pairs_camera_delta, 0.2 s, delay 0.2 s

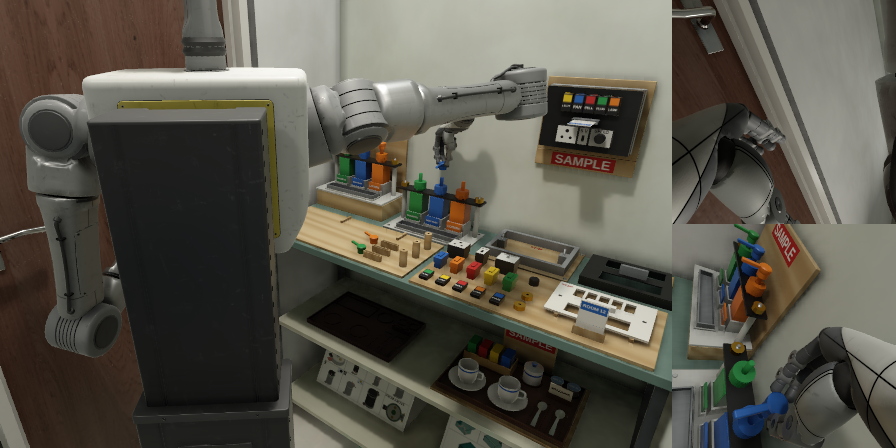R 341 -200 1439, 1 92 39, -23 -38 90, 20, tips 15 31 134, 26 68 136, 6 67 135, -11 47 60. L -529 -182 875, -32 -71 -63, 93 -35 -8, 104, tips 9 10 133, 25 -112 135, 6 -113 135, -11 -113 131. Base. Camera 612, 0 -92 -39

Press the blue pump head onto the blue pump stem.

R: position x=+0 y=+1 z=+0 grip=-15 thumb thumb_x=+0 thumb_y=+9 thumb_z=-2 index index_x=-2 index_y=-7 index_z=-2 middle middle_x=+0 middle_y=-2 middle_z=-1 ring ring_x=+0 ring_y=+0 ring_z=+0 | L: position x=+0 y=+0 z=+0 | base forward=+0 left=+0 turn_left=+0.0
